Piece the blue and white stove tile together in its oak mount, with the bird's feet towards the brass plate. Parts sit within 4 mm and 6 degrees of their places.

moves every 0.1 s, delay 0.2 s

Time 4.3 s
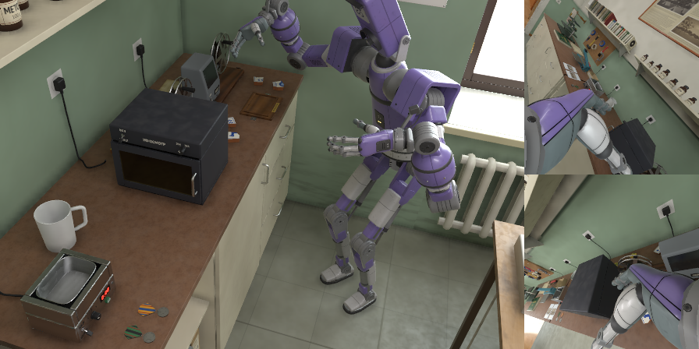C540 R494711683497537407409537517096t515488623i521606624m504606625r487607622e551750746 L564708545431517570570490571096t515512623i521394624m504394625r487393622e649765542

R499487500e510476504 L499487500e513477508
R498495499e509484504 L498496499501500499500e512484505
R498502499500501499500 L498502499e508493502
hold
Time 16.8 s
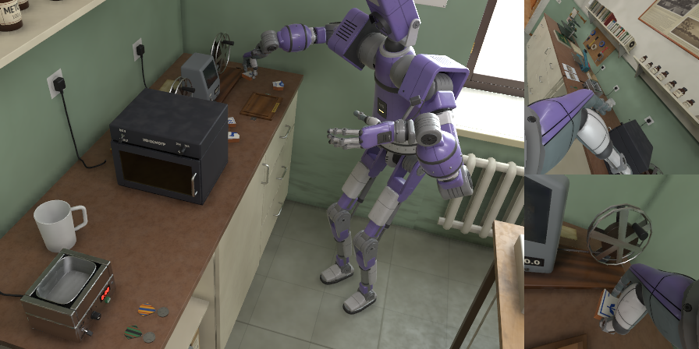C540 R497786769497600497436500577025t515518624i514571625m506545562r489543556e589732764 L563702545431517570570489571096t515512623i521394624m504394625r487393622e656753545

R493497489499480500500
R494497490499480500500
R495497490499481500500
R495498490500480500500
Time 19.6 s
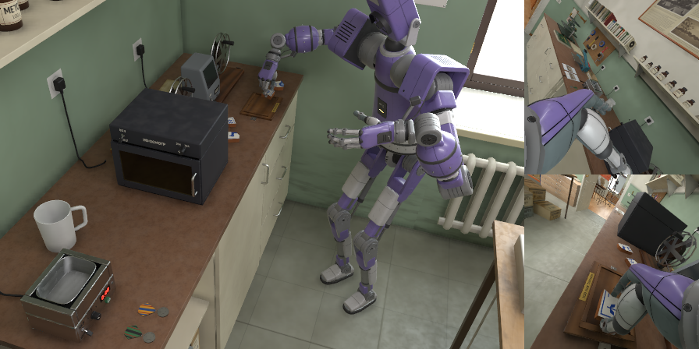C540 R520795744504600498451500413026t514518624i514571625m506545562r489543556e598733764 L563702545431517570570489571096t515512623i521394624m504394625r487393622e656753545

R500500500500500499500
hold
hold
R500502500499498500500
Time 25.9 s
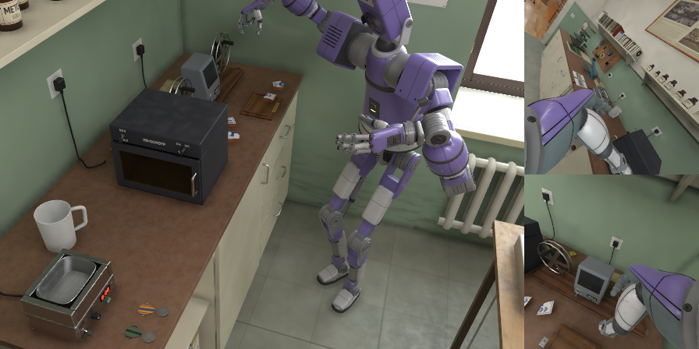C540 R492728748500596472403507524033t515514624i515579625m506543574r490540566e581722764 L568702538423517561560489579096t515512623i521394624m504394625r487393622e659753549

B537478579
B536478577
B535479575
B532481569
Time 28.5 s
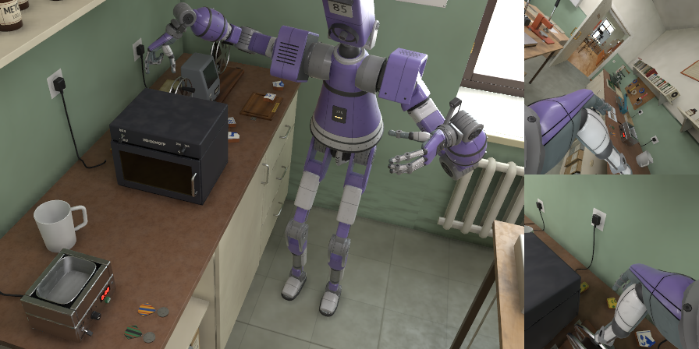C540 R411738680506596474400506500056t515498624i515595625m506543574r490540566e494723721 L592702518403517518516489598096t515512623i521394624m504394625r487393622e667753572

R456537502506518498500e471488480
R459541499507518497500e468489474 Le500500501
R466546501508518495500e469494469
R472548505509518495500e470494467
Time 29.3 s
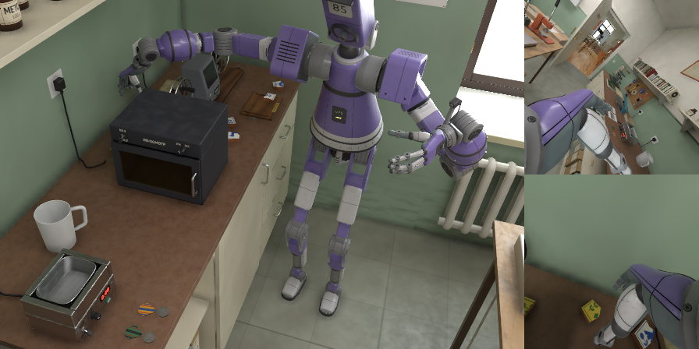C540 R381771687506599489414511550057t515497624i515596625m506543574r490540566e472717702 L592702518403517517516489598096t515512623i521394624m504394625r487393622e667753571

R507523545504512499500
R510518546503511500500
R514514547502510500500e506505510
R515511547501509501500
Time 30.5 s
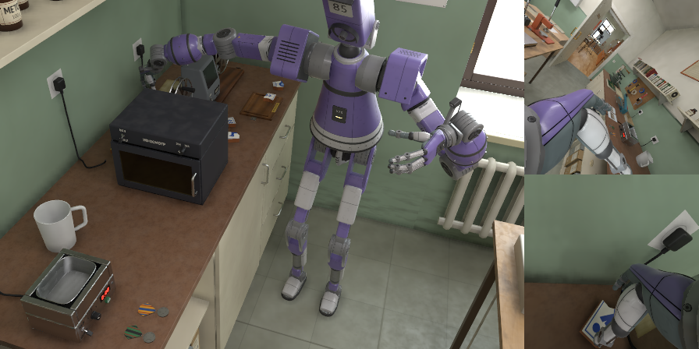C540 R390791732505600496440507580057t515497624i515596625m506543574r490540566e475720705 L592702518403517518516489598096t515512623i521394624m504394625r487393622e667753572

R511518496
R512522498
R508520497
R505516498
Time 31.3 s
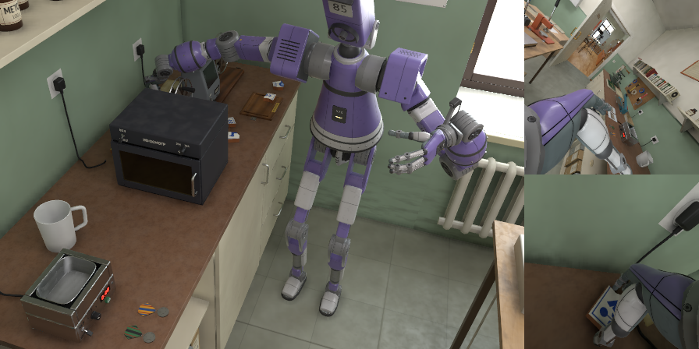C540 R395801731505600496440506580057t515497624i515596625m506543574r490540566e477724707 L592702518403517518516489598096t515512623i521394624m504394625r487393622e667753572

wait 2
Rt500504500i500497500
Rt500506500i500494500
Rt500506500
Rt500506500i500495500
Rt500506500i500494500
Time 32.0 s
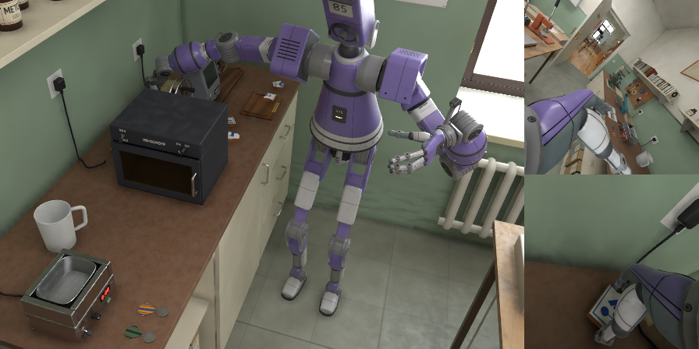C540 R395802731505600496440507580052t515501624i515592625m506543574r490540566e477724707 L592702518403517518516489598096t515512623i521394624m504394625r487393622e667753572

Rt500506500i500494500
Rt500503500i500497500
Rt500511500i500490500m500500498r500500499
Rt501518499i501483499m500500497r500500497
Rt501520499i501480499m500500497
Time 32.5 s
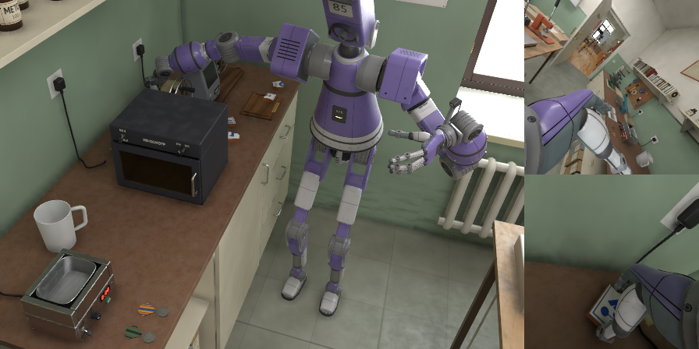C540 R395802731505600496440507580045t515505624i515587625m506543574r490540566e477724707 L592702518403517518516489598096t515512623i521394624m504394625r487393622e667753572

R500499500t501521498i502479498m500500497r500500497
R499491498m500500497r500500497e500491503
R499481495m500500497
R498470487499500499500m500500497r500500497e506490509
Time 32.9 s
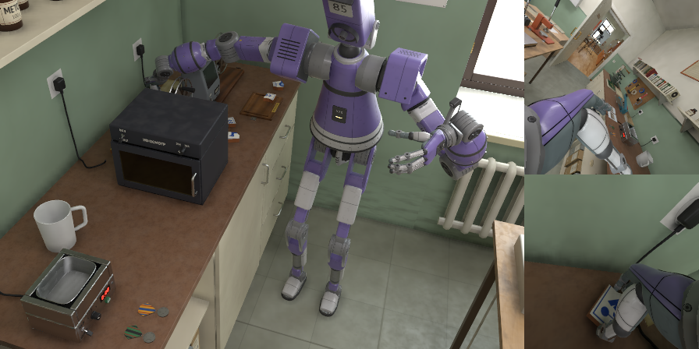C540 R395802731505600496440507580043t515507624i515586625m506543570r490540562e477724707 L592702518403517518516489598096t515512623i521394624m504394625r487393622e667753572

R498461480499499499500e511498511
R500457476500498500500m500500497r500501497e513503512
R503454475501498500500e512504510
R506453473500497500500m500500497r500501498e509503508
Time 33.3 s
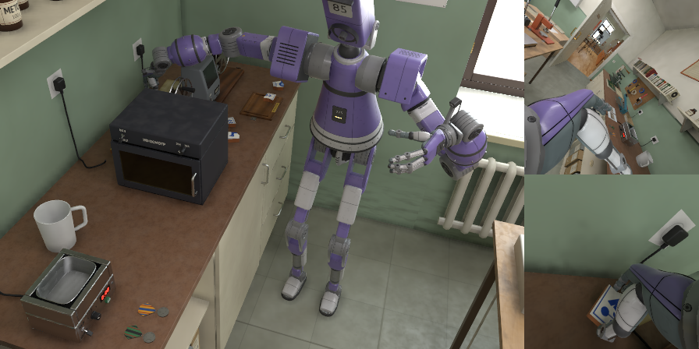C540 R394788725506600495439508579043t515507624i515586625m506543567r490541559e480721710 L592702518403517518516489598096t515512623i521394624m504394625r487393622e667753571

R507453472500496500500
R509455472500495500500e504500504
R510456472500495501500t502521498m500502499r500502499e503503502
R512456473499494502500
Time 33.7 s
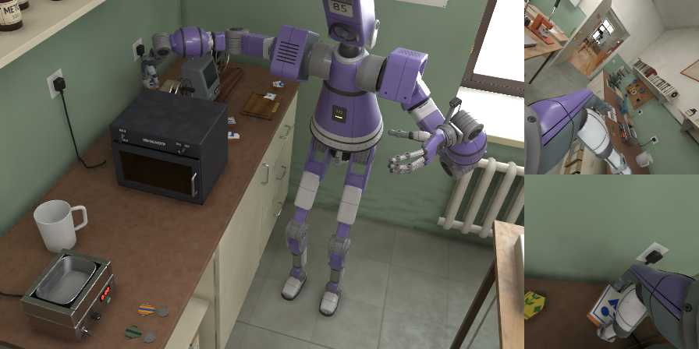C540 R396769714505600496436506576043t515507624i515586625m506543564r490542556e484721714 L592702518403517518516489598096t515512623i521394624m504394625r487393622e667752572

R513457474499494502500
R512463477498494502500
R510468480498495502500
R508477486499496502500
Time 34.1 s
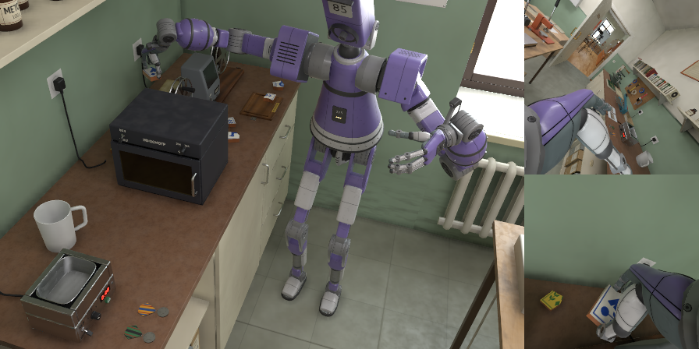C540 R401751703502600496430505571044t515507624i515586625m506545563r490544555e485722715 L592702518403517518516489598096t515512623i521394624m504394625r487393622e667753571

R506485491499497502500
R503493496
hold
hold
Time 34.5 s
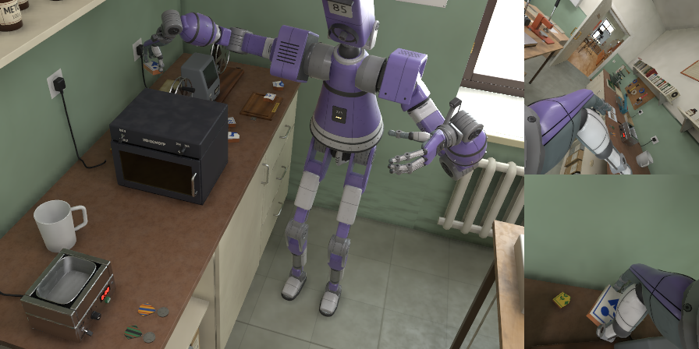C540 R404742698499600494426503567044t515507624i515586625m506545563r490544555e486722716 L592702518403517518516489598096t515512623i521394624m504394625r487393622e667753571

hold
B501501498
B503502491
B506504481
B510507470
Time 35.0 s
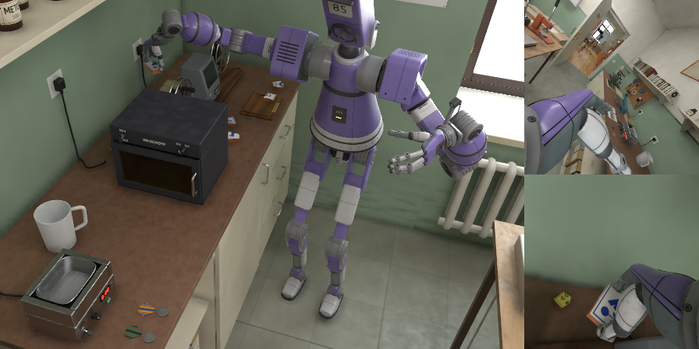C540 R404742698499600494426504567044t515507624i515586625m506545563r490544555e486722716 L591702518403517518516489598096t515512623i521394624m504394625r487393622e667753571

B514510461
B518512451
B521513443
B523515436
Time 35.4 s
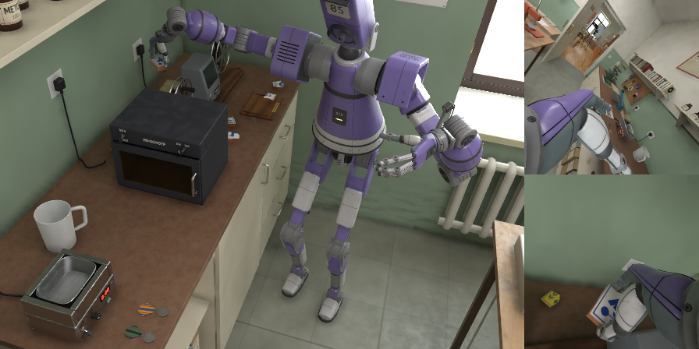C540 R410742707499600494431504573044t515507624i515586625m506545563r490544555e492722718 L582702514405517525523489597096t515512623i521394624m504394625r487393622e662753560

B526516429
B527517425
Rt503521498i501480498 B528518422
B530518418
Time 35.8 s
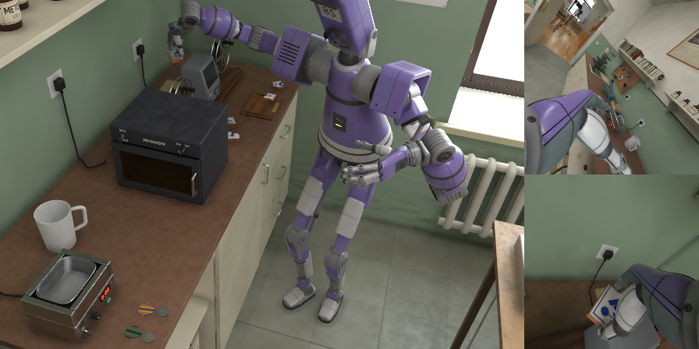C540 R425742726498600494446504584044t515507624i515586625m506545563r490544555e508722722 L559702505411517542541489591096t515512623i521394624m504394625r487393622e646753536

B530518417
B531519415
B530519417
B529518421
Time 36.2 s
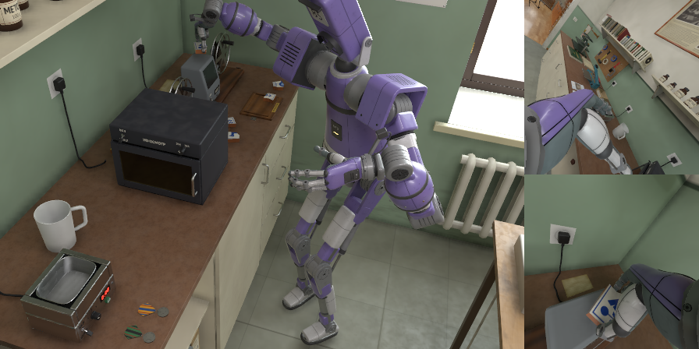C540 R449742746496600495467504594044t516507624i515586625m506545563r490544555e529722723 L528702499423517562561489579096t515512623i521394624m504394625r487393622e620753510

B528517423
B526516429
B523514436
Rt500521498 B521513441
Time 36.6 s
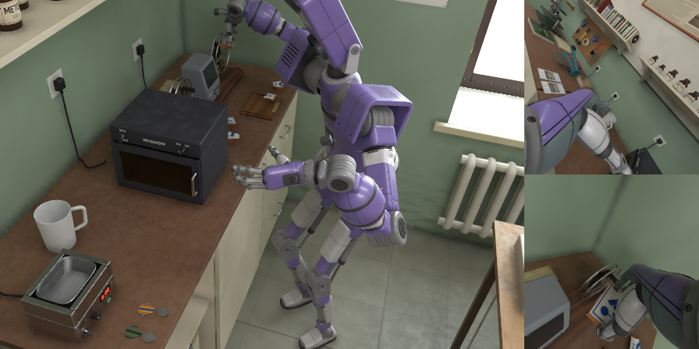C540 R477742760495600496490504599044t516507624i515586625m506545563r490544555e550722719 L496702501440517578577489562096t515512623i521394624m504394625r487393622e588753491

B517512450
B514510458
B511508469
B508505478
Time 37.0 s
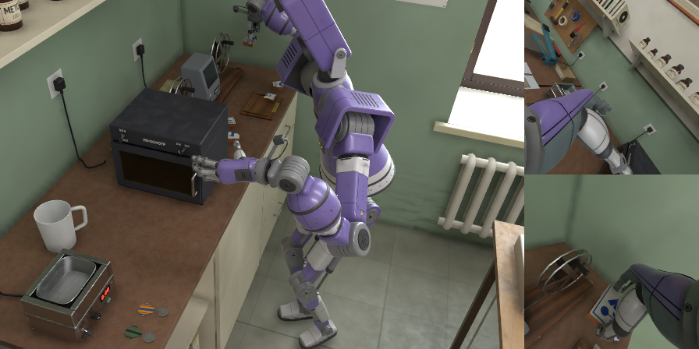C540 R499742766495600496507504600044t516507624i515586625m506545563r490544555e564722713 L474702508454517587587489548096t515512623i521394624m504394625r487393622e562753482

B504503489
hold
hold
hold
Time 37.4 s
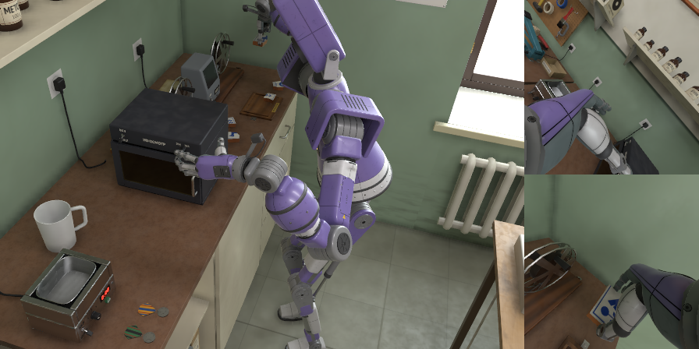C540 R508742767495600497514504599044t515507624i515586625m506545563r490544555e569722710 L465702512460517590590489542096t515512623i521394624m504394625r487393622e551753479

hold
R499501499
R498510493
R496521486500499500500
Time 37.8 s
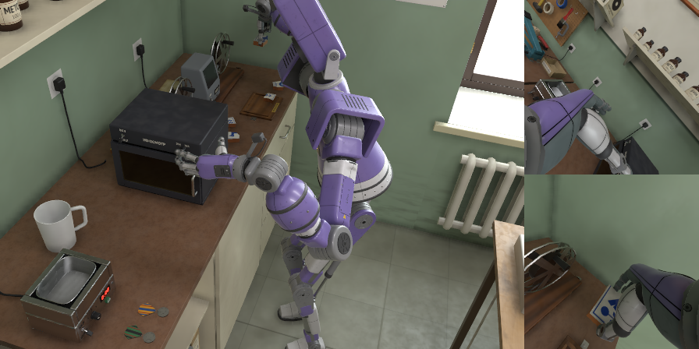C540 R509742768495600497514504599044t515507624i515586625m506545563r490544555e569722710 L465702512460517590590489542096t515512623i521394624m504394625r487393622e552753479

R493534478499499499500
R492541473499499499500
R491546470499499499500e511512493
R492548468499499499500e508510494
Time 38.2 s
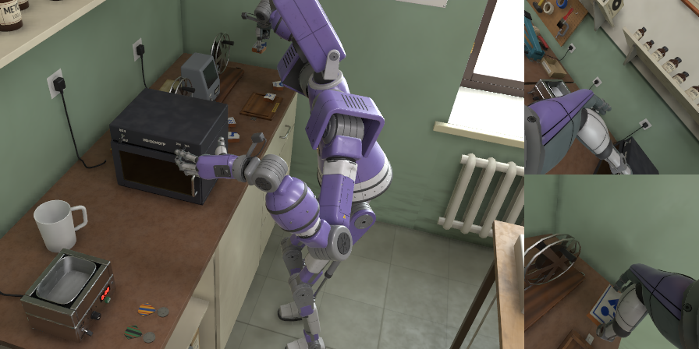C540 R507750762495600497513504599044t515507624i515586625m506545563r490544555e571725709 L465702512460517590590489542096t515512623i521394624m504394625r487393622e552753479

R493547468499500498500e505510495
R494545467499500498500e502509496
R494542462498501498500e500509497
R495536459498501498500e498508498
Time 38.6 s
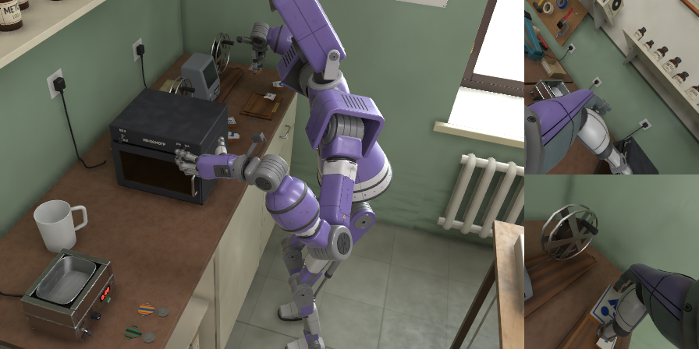C540 R504770749497600496512504599044t515507624i515586625m506545563r490544555e575730706 L465702512460517590590489542096t515512623i521394624m504394625r487393622e552753479

R497530462e498505499
R499526466498500499500
R501519477
R503514486
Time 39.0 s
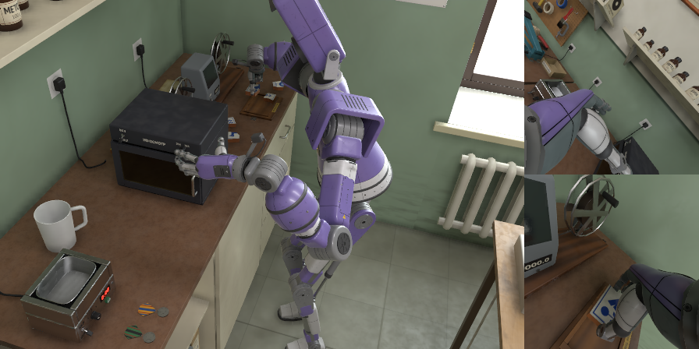C540 R502786733500600495513505599044t515507624i515586625m506545563r490544555e574733705 L465702512460517590590489542096t515512623i521394624m504394625r487393622e552753479

R502508494500500500500
hold
hold
hold
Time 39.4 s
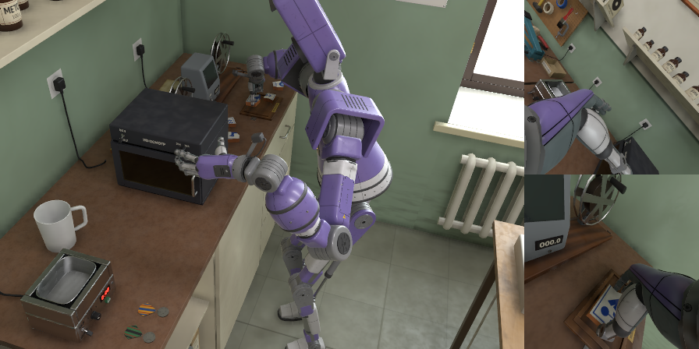C540 R502792726501600493513506599044t515507624i515586625m506545563r490544555e574735704 L465702512460517590590489542096t515512623i521394624m504394625r487393622e552753479

R501503501500501500500
R502506501500502499500
R502509501
R500510501
R500510500
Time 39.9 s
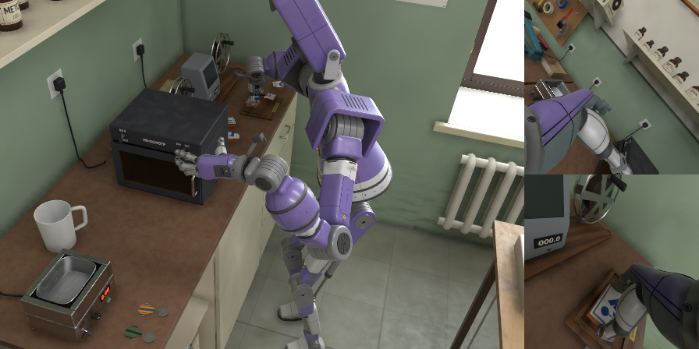C540 R503794726501600493515506599044t515507624i515586625m506545563r490544555e574735704 L465702512460517590590489542096t515512623i521394624m504394625r487393622e552753479

R499508500
R499505499
R498503499
R498502499
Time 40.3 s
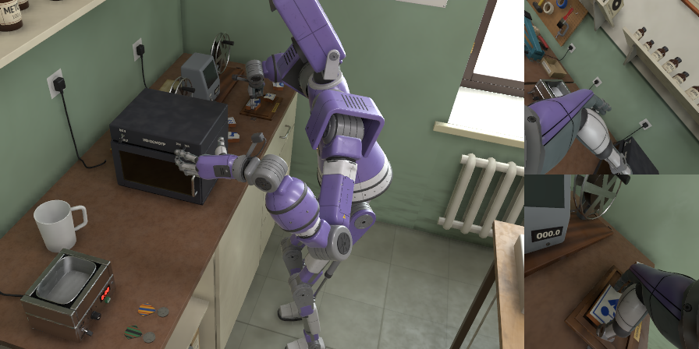C540 R503798726502600493515506599044t515507624i515586625m506545563r490544555e573736704 L465702512460517590590489542096t515512623i521394624m504394625r487393622e552753479

R499502500
R500501500
hold
hold
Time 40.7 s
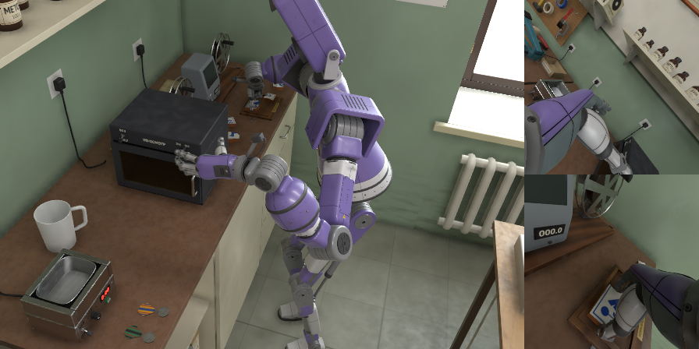C540 R502799726502600493515506599044t515507624i515586625m506545563r490544555e572736704 L465702512460517590590489542096t515512623i521394624m504394625r487393622e552753479

Rt500510500i501489500
Rt501500500i500499500
R500500500t500499500i500501500
Rt500499500i500502500
Rt500499500i500502500
Rt500498500i500502500
Rt500496500i500504500m500499504r500498504
Rt500497500i500503500m500499506r500499505
Rm500500506r500499505
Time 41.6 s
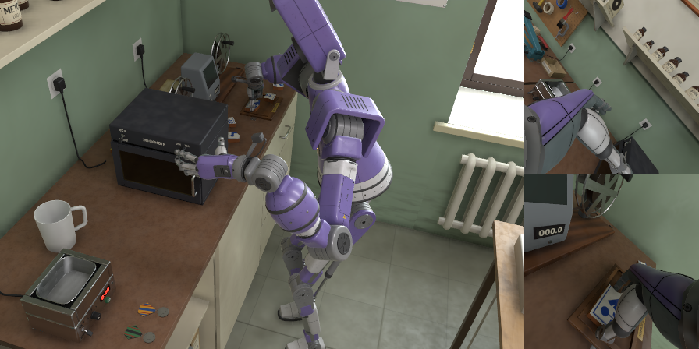C540 R502799726502600493515506599048t515504624i515589625m506545563r490544555e572736704 L465702512460517590590489542096t515512623i521394624m504394625r487393622e552753479

Rm500500506r500499505
R500495500m500499505r500499505
R500487500m500499504r500499504
R498479499500498501500e502493502
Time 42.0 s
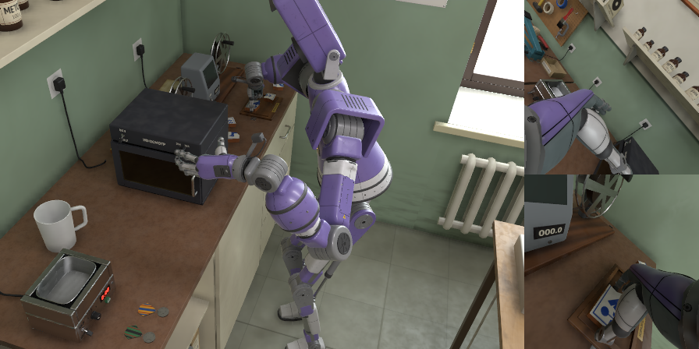C540 R502799726502600493515506599052t515502624i515592625m506544570r490542562e572736704 L465702512460517590590489542096t515512623i521394624m504394625r487393622e552753479

R494473498500495501500r500499501e501492503
R489470496500491502500e502492503
R484469494499486504500e502492502
R481471493499482504500
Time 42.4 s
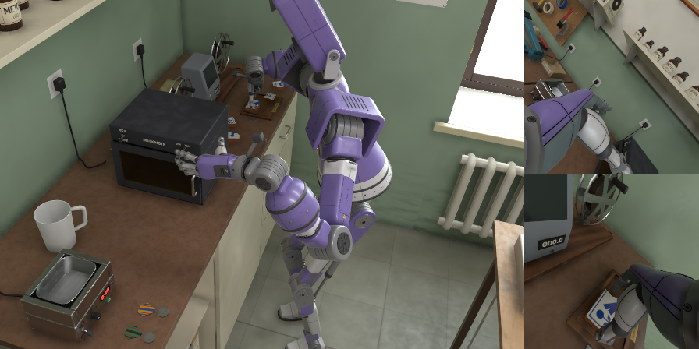C540 R501792726501600494512506599052t515501624i515592625m506543574r490541566e573734705 L465702512460517590590489542096t515512623i521394624m504394625r487393622e552753479

R480474493499481504500
R481477493499481505500
R482478493499482505500
R483480493498482504500
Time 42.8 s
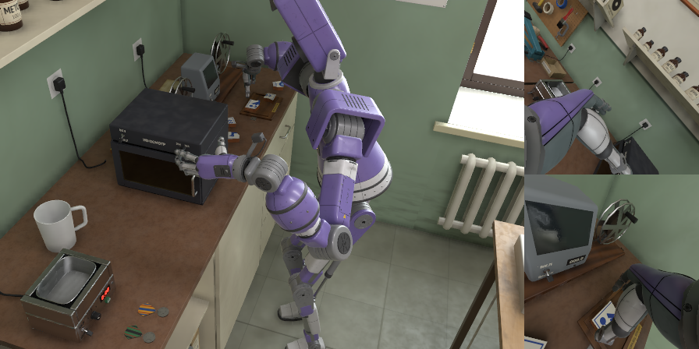C540 R493779723497600492488507599052t515501624i515592625m506543574r490540566e574731706 L465702512460517590590489542096t515512623i521394624m504394625r487393622e552753479

R483482493498481504500
R484483494498481504500
R485484494498482504500
R486486494497482504500
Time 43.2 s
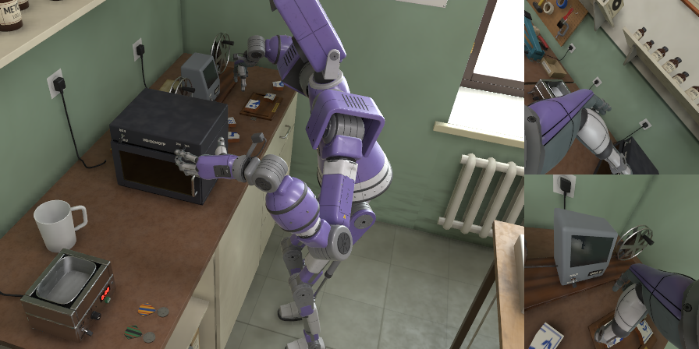C540 R486771720493599489462508592052t515501624i515592625m506543574r490540566e574731706 L465702512460517590590489542096t515512623i521394624m504394625r487393622e552753479

R488488494497481504500e502496501
R490490494497481504500e500496501
R492492494498482503500
R494494494498482503500
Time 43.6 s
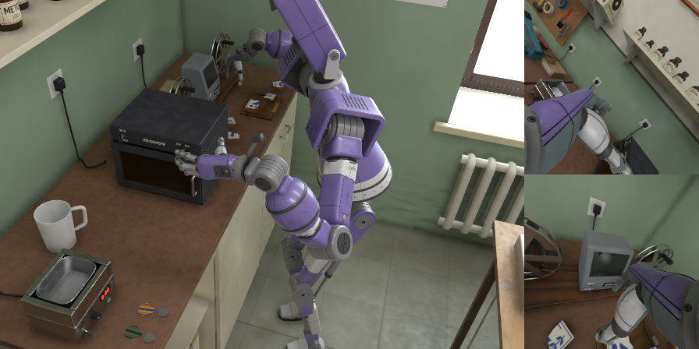C540 R480765717492598483438508578052t515501624i515592625m506543574r490540566e574730706 L465702512460517590590489542096t515512623i521394624m504394625r487393622e552753479

R496497494498481503500
R498501494498481503500
R500505494498481502500
R501509493498481502500
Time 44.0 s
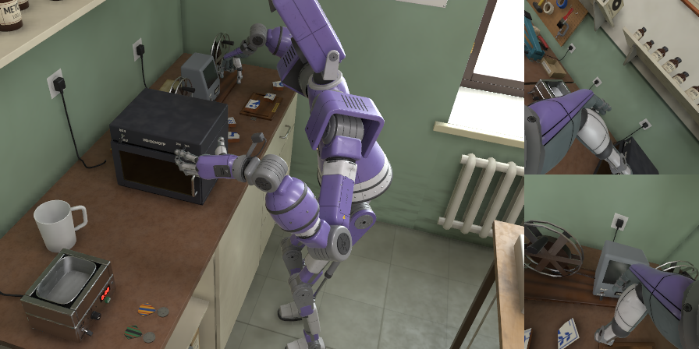C540 R477762714493597478419507558052t515501624i515592625m506543574r490540566e574730706 L465702512460517590590489542096t515512623i521394624m504394625r487393622e552753479

R502512491499481502500
R504516489500481502500
R504519488501481501500
R504523487501481501500
